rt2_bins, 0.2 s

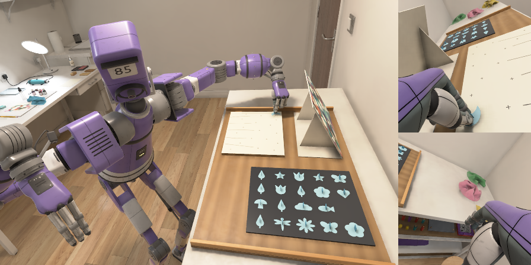R 316 -367 1117, 0 0 -100, 100 0 0, 96, tips 15 -12 123, 21 106 124, 4 106 125, -13 107 122. L 318 606 925, -5 -16 -99, -78 62 -6, 0, tips 15 -41 125, 17 -52 126, 6 -44 65, -10 -42 58. Camera 849 -427 1587, -61 57 -55, 74 66 -13

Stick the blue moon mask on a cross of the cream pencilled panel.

0 128 128 128 128 128 128 0 128 128 128 128 128 128 128 128 128 128 128 128 128 127 124 128 128 128 255 128 128 128 128 128 128 128 128 128 128 128 128
